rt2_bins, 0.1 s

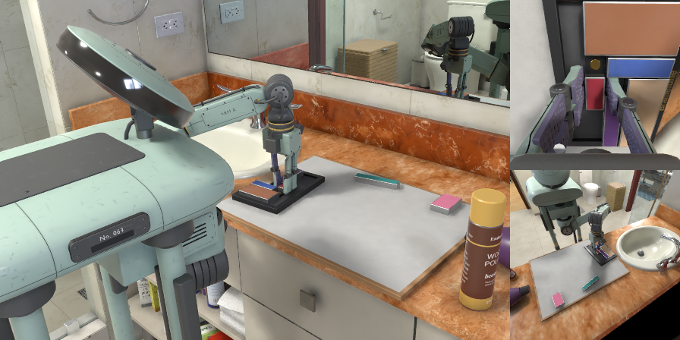R 589 119 47, 0 0 -100, -18 98 0, 27. Base. Camera -269 -825 673, 57 71 -42, 76 -65 -6

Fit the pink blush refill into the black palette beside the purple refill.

0 128 128 130 128 128 128 198 128 128 128
